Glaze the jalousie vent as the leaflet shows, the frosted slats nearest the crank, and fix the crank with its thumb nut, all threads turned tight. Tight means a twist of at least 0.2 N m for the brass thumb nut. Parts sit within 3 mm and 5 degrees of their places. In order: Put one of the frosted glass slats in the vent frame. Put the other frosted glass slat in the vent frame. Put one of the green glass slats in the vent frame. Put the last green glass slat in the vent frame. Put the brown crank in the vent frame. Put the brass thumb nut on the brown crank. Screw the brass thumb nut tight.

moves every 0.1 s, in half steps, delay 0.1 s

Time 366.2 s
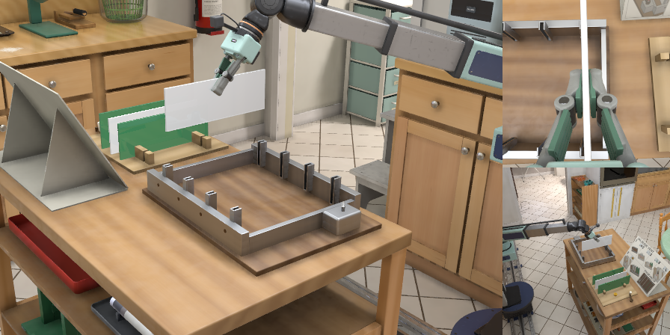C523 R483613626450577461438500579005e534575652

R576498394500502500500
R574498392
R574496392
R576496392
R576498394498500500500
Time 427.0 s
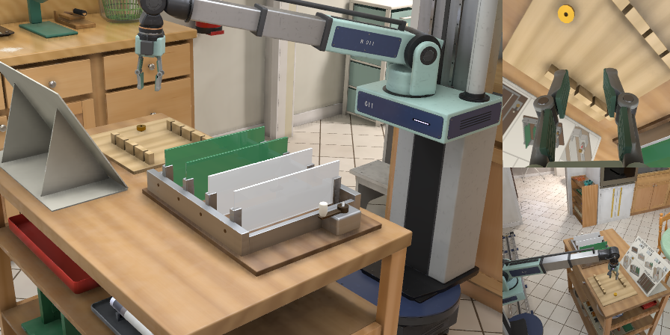C523 R429635706495600498599504489036e459582712

R462578545
R487572515502502498500
R496552502
R500530500
hold
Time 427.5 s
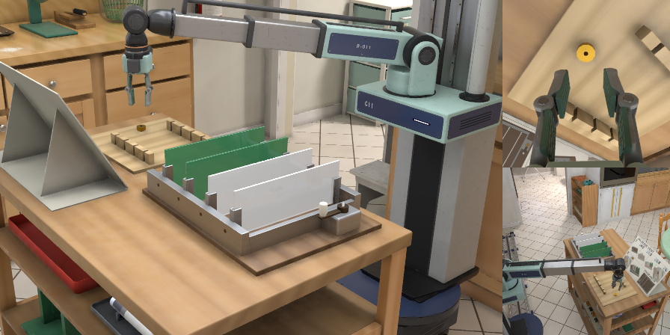C523 R423649714500600500599500487036e447595719

hold
hold
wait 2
R500514500
R500530500
R500552502
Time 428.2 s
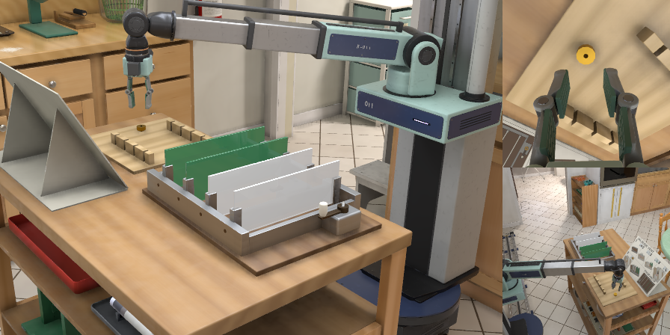C523 R423651714500600500599500487036e447597719

R500562502
R500562502
R500556500
R500544500
R500530500
